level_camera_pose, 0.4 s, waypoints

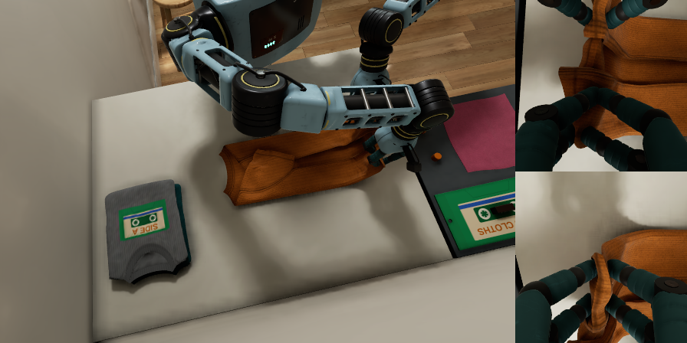R 281 664 290, -4 100 -1, -98 -4 -21, 3, tips 18 -8 130, 19 11 130, -19 9 130, -19 -10 131. L 257 659 402, 6 90 -43, -98 -4 -22, 0, tips 18 2 131, 19 -7 133, -19 -26 129, -19 -11 124. Base. Camera 754, -4 93 35, 100 4 0
R570666322496600499402496479003t500500500i500500500m500500500r500500500 L564665350506590457402496478000t500500500i500500500m500500500r500500500 B500500500

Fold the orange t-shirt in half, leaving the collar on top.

R568663322498600500402498479000t500528482i500459468m500461468r500542466 L561662350507590457402497478000t500469478i500544462m500536483r500476477
